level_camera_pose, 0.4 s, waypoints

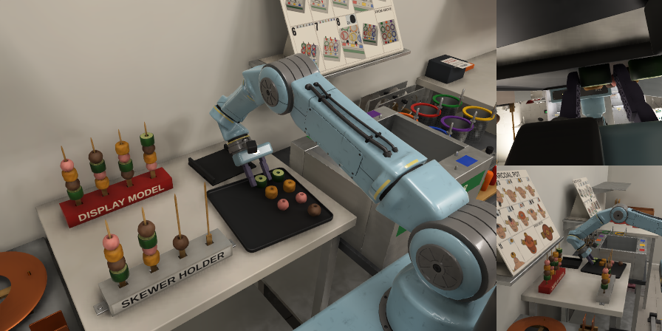R 19 647 856, 36 76 -54, 83 0 56, 38. Base. Camera 669, 0 57 82, 100 0 0
R505662464536576446583500556038 B500500500

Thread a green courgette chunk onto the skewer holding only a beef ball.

R505662464537576447582500557024
